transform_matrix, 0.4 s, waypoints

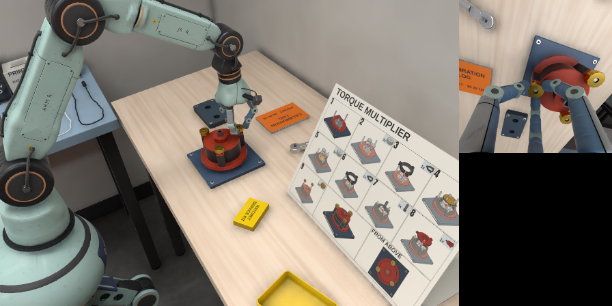R 503 7 98, 1 -1 -100, -98 21 -1, 22, tips 0 -19 146, 17 10 147, -16 9 146. Base. Camera 125 -910 791, 27 74 -62, 89 -44 -14
matrix: -0.209 -0.978 0.010 0.503 -0.978 0.209 -0.006 0.007 0.003 -0.011 -1.000 0.098; gripper: 0.022; thumb: 0.000 -0.019 0.146; index: 0.017 0.010 0.147; middle: -0.016 0.009 0.146
base: 0.000 0.000 0.000

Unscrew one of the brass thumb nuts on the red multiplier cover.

matrix: -0.827 -0.562 0.012 0.504 -0.562 0.827 -0.006 0.007 -0.006 -0.012 -1.000 0.100; gripper: 0.031; thumb: 0.000 -0.024 0.146; index: 0.020 0.012 0.146; middle: -0.019 0.010 0.145
